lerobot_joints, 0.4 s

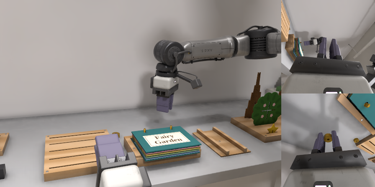R joints 79 46 -88 101 -99 86 -133, 528 -237 82, 1 -1 -100, -14 99 -1, 22. L joints -5 31 -24 125 28 11 88, 434 145 136, 73 -53 42, -34 25 91, 13. Torso joints 360. Base. Camera 181 430 343, 53 -80 -28, -83 -56 4
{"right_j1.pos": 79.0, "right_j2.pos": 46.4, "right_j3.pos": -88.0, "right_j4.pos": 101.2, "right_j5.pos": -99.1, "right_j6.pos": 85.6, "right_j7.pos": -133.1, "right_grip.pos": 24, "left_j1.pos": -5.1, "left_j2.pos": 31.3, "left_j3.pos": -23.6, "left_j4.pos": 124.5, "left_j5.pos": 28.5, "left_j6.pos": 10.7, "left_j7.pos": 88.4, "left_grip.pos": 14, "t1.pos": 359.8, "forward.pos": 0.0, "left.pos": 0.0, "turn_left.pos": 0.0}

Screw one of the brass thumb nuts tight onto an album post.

{"right_j1.pos": 79.3, "right_j2.pos": 41.0, "right_j3.pos": -89.5, "right_j4.pos": 108.0, "right_j5.pos": -99.9, "right_j6.pos": 86.4, "right_j7.pos": -150.3, "right_grip.pos": 13, "left_j1.pos": -5.1, "left_j2.pos": 31.3, "left_j3.pos": -23.6, "left_j4.pos": 124.5, "left_j5.pos": 28.5, "left_j6.pos": 10.7, "left_j7.pos": 88.4, "left_grip.pos": 14, "t1.pos": 359.8, "forward.pos": 0.1, "left.pos": -0.1, "turn_left.pos": 0.0}
